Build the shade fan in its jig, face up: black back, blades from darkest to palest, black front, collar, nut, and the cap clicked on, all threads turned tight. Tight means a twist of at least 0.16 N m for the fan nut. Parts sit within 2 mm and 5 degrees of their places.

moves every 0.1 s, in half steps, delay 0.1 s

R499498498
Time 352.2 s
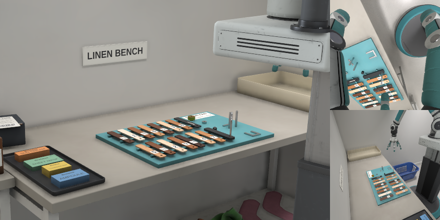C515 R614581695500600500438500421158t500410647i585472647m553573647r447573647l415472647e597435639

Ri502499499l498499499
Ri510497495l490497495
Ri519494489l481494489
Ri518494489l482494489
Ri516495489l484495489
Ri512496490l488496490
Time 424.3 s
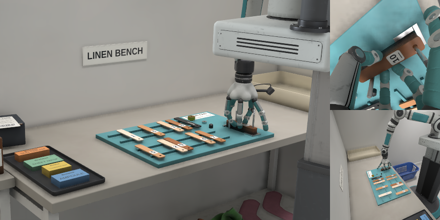C515 R571636713500600500422500437022t500480647i589471645m512515646r489515646l400467640e574480672

Rt500503498m500498499r500498499
Rt500499500m501500500r499500500
Rm501501500r499501500
Rt500499500
R502496499m501501500r499501500
R502492499t500497500i501500499m502503500r497503500l499500499
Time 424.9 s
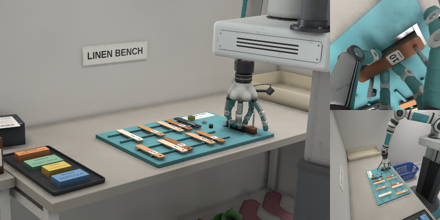C515 R571636713500600500422500437026t500478647i590471645m513516646r488516647l400467640e574480672

R500480497t500494499i509497496m504505500r495506500l495499496
R499466498i512496493m503505500r496505500l491497493
R495442494t500497500i517494490l491497493
R486428485i514495490
R462442466t500501500i511497492l496499496
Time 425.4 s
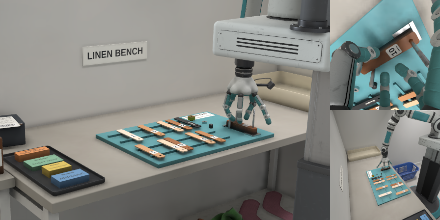C515 R570629712500600500422500437038t500472646i601467639m516521646r484521646l396466637e574473670

R436468446i506498495l494498494
R422490434
R421502432
R422512431498502501500i502499498
R424516433500504503500
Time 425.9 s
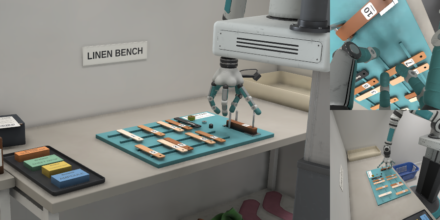C515 R552621697501600500422500437038t500473646i611464631m516522646r484522647l388463629e559463662

R424518433
R422516434500502500500
R424516433500502500500
R424518433
R425518434498502501500
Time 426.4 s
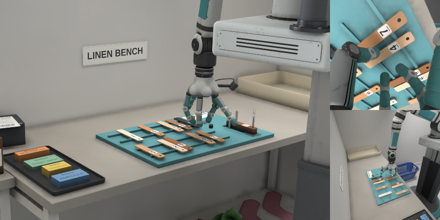C515 R530626679500600500421500439038t500473646i612463630m516522646r484522647l388463629e540466656

R428518439
R448522454501502502500
R471526472
R489516488
R498504497
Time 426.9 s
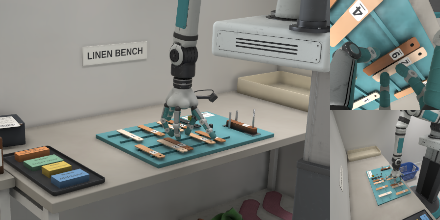C515 R516633667500600500420500440038t500473646i612463630m516522646r484522647l388463629e529471650

hold
hold
hold
hold
R502500503
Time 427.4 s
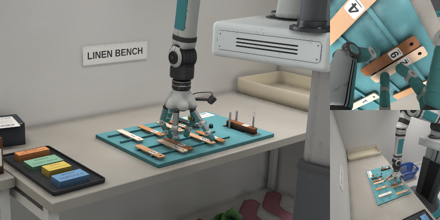C515 R515633667500600500420500440038t500473646i612463630m516522646r484522647l388463629e529470650

hold
hold
hold
R503510500500498500500
R501520502
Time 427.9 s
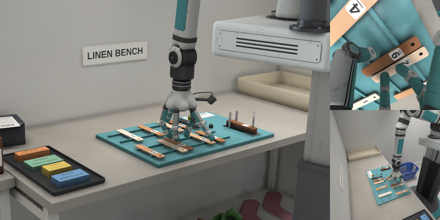C515 R516634667500600500420500440038t500473646i612463630m516522646r484522647l388463629e529472651

R503518500500498500500
R504510502500498500500
R507504502
R508504504
R508504504r500501501
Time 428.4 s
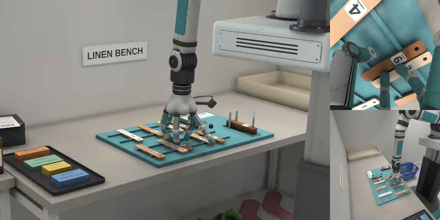C515 R516636668500600500421500439037t500473646i612463630m516521646r484521646l388463629e529474652

R508504504m500501501
R510504503
R511504504m501502502
R510498503r498502502
R506492501
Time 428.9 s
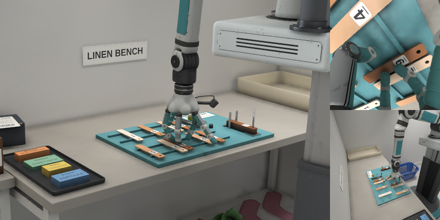C515 R518636669500600500421500439037t500473646i612463630m515521646r485521646l388463629e530474653

R499484496
R491476492m501500500
R494482492r500500499
R499494496m500499499
hold
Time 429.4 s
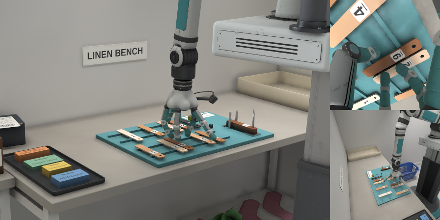C515 R517633668500600500421500439039t500473646i612463630m516522647r484522647l388463629e530471651

hold
R499510498
R496520495500498500500
R499518496
R503512500
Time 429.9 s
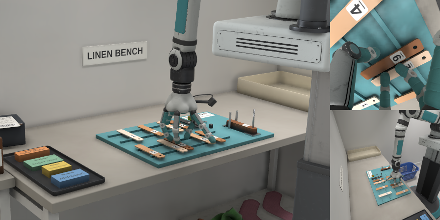C515 R516636668500600500421500438038t500473646i612463630m516522646r484522646l388463629e528474652

R505506504
R508504504r500500501
R508504504m501502501
R508504504
R510504503m501502502r498502502
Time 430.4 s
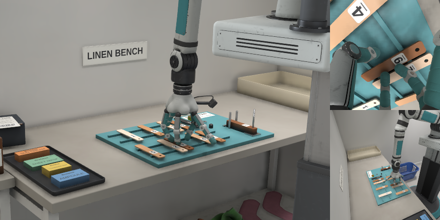C515 R517637669500600500421500438036t500473646i612463630m515521645r486520646l388463629e529474653

R511504504
R510500503m502503502
R506492501r497503502
R499484496
R491478492m501500500r499501500
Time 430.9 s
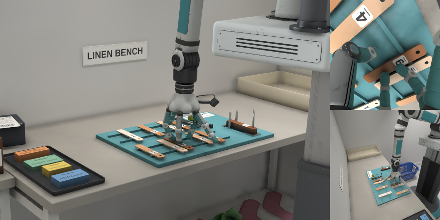C515 R518635669500600500421500438040t500473646i612463630m516523647r483523648l388463629e530472653

R494482492m500499499r501499499
R499492496m499499499
hold
hold
R499510498
R496520495500498500500
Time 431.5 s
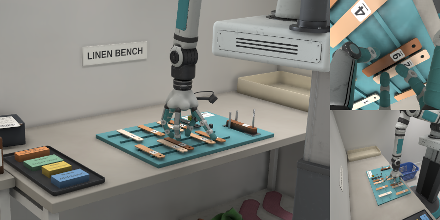C515 R516633668500600500421500438038t500473646i612463630m516522646r484522647l388463629e530471652

R498520497
R503514500
R505506504
R508504504
R509504506m501501502
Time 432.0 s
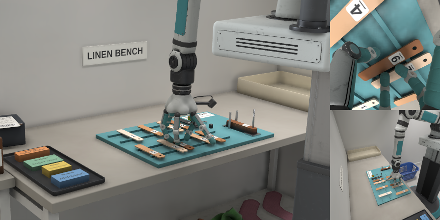C515 R516637668500600500422500437037t500473646i612463630m515521645r484522647l388463629e529474653

R509504506
R509504506m502501502
R508504504
R510498503m503502502
R507492500m503503503
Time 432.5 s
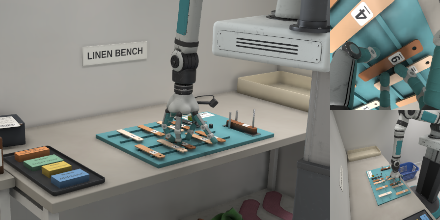C515 R518637670500600500422500437037t500473646i612463630m515520645r484522647l388463629e530474653

R499482496
R491476492m501501501
R492482493m499499499
hold
hold
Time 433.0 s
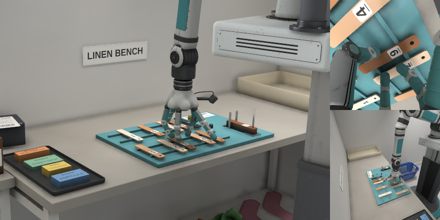C515 R517633668500600500422500437039t500473646i612463630m517522648r484522647l388463629e530471652

hold
R503512500500504500500t500503500m498498499r502497500
R504524502500508500500t500502499m498497499r502498499l500500501
R504528499500508500500t500501500m499499500r501499500
R503522500m499500500r500499500
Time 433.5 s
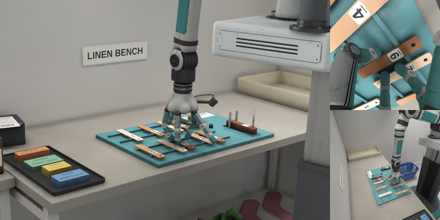C515 R517637669500600500419500441034t500475646i612463630m515520646r486520646l387463629e529475653

R502512499t500504499i499501501m498497499r502497499l502501502
Rt500500501i500500499m499499500r500499500l500500499
Rt500501499m499498499r501499499l500500499
Rt500504498i500501500m497496498r503496498l502501502
Rt500501501i503499497m500499501r500500501l499500499
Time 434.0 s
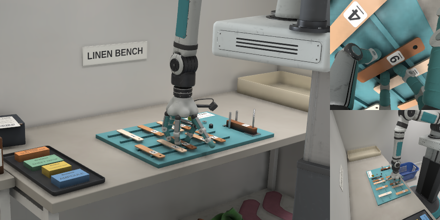C515 R517639669500600500419500441029t500477645i609465633m513518646r487518645l388464630e529476653

Rt500502501m498498501r502498501
Rt500496501m499498501r501498501
Rt500497500m497496500r503497500
Rm497496500r503496500
Rm497496500r503496500
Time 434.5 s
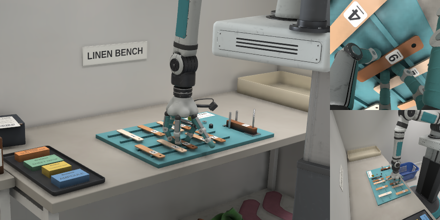C515 R517639669500600500419500441025t500475646i609464632m511515647r489515646l388464629e529476653

Rm497496500r503496500
Rm497496500r503496500
Rr503495500
Rm499498499r501499499
Rt500506498i502499498m497496497r502497497l500500501
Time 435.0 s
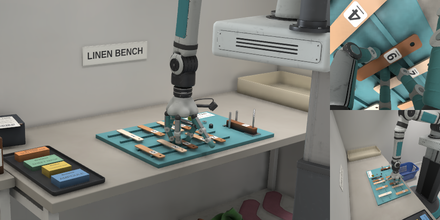C515 R517639669500600500419500441020t500474647i609464632m508511648r492511648l388464629e529476653

Rt500510495i499500501m496494495r504495495l502501503
R503496500t500512495i496501503m495492495r505493495l506502505
R505476504t500511495i494502505r504493496l506502505
R513452510i494502505l506502505
R536444528i494502505r503492496l506502505
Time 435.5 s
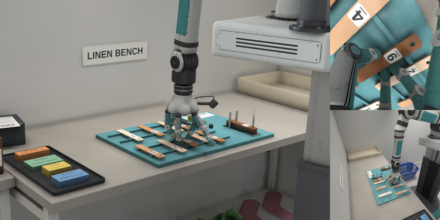C515 R518634670500600500419500441018t500476646i604466637m507511646r493511646l393465634e531471653

R560448545m496492495l506502505
R574454557498498501500l506502504
R577458562l506502504
R578460563500498500500m497492496l507502504
R578460563t500511495l507502504
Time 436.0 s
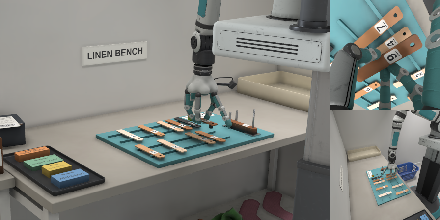C515 R535623683499600500420499440018t500475646i600467640m507511646r493511646l401468640e545463657

R578464563502498499500
R581470564502496499500l505502503
R581480564
R581490567500498500500
R578496563
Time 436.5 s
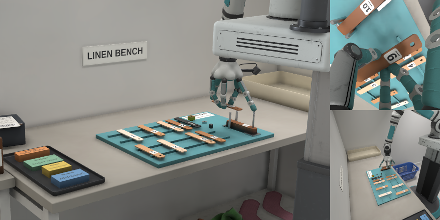C515 R559615703499600500422499438018t500476646i600467640m507511646r493511646l409471645e567459662

R574500557500498500500
R553508540
R530514523
R512510509m498491495r502492496l501500500
hold
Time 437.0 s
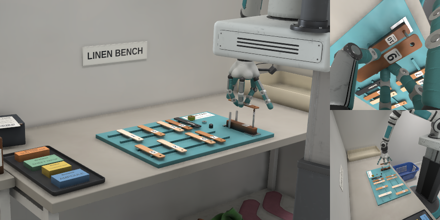C515 R571617713499600499422499437018t500476646i600467640m507511646r493511646l409471645e575464666

R502498496502500499500
hold
R500498497
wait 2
R499498496
hold
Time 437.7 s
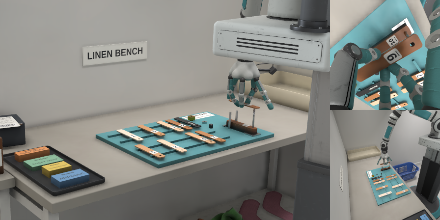C515 R571617713500600500422500437018t500475646i600467640m507510646r492511646l410471645e575464666

R499498496
hold
hold
hold
R498496494
R496496491
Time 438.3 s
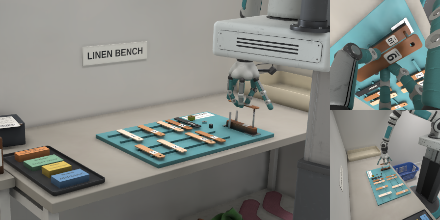C515 R571618713500600500422500437018t500475646i600467640m507510646r492511646l410471645e575464666

R497498492m499491496r501492496l501500500
R499498496
hold
hold
R500500497
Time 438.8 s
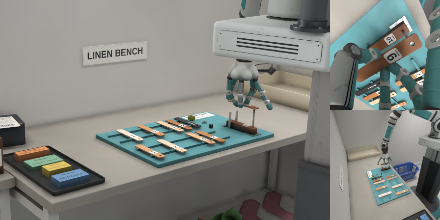C515 R570617712500600500422500437018t500475646i600467640m508510646r492510646l411471645e574464666

R500502497
R500506497
R500508497
R500506497
hold
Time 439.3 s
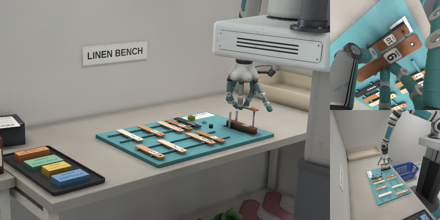C515 R570619711500600500422500437018t500475646i600467640m508510646r492510646l411471645e574465666

hold
hold
R500514500
R500534500499502498500
R500550497
R500554497502500499500
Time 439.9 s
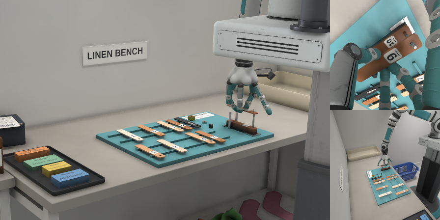C515 R570625712500600499422500438018t500475646i600467640m508510646r492510646l411471645e574471669

R500550497
R500538497
R500520497t500512494r500493497
hold
hold
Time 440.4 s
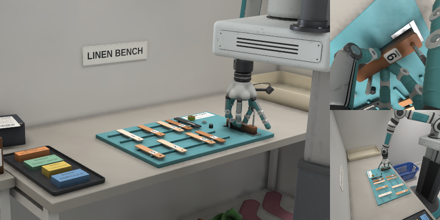C515 R570635712501600500422500438018t500475646i600467640m508510646r492510646l411471645e573478672

Rt500509496m499494497r500494498
R502500499t500503499m500498499r500498499
Rt500499500m501500500r500501500
R500498497m501500500
R500496497t500499500m501501500r499501500
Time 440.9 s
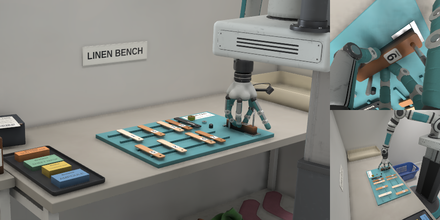C515 R570635712501600500422500438020t500474647i600467640m508511646r492512646l411471645e573479672

R502492499t500499500
R502480499t500497500i501500499m502503500r497503500l498499499
R502464499t500494500i505499496m505507500r495506500l491497495
R495444496t500495500i507498494m507509500r493509500l487496492
R482434493t500498500i509497493m506508500l483495489
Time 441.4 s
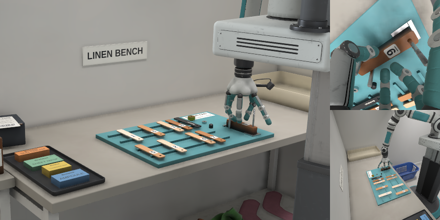C515 R570628712501600500422500438033t500468647i603467637m512517646r488517646l405469641e573472669

R452448484t500501500i509497493r496505501l486495490
R423472475t500502500l491497494
R408492482t500503500i503499497l495498496
R406504496t500503500i502499498l496499497
R407514510t500503500l497499497
